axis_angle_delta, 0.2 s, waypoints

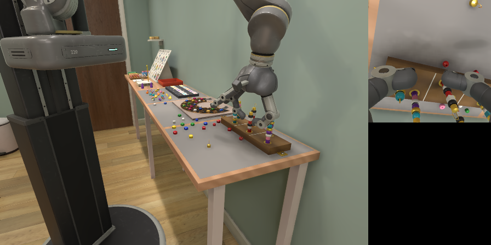R 547 250 902, -13 13 -98, -92 36 17, 28, tips 0 -27 158, 30 124 157, 0 25 160, -30 124 157. Base. Camera 693 -368 1138, -49 79 -36, 86 51 -3

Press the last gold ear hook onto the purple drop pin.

position: -4.6 -1.7 -1.6; rotation: -0.17 -0.09 0.98 10.7; gripper: 2.9; thumb: 0.0 0.0 0.0; index: 0.0 0.0 0.0; middle: 0.0 0.0 0.0; ring: 0.0 0.0 0.0
base: 0.0 0.0 0.0
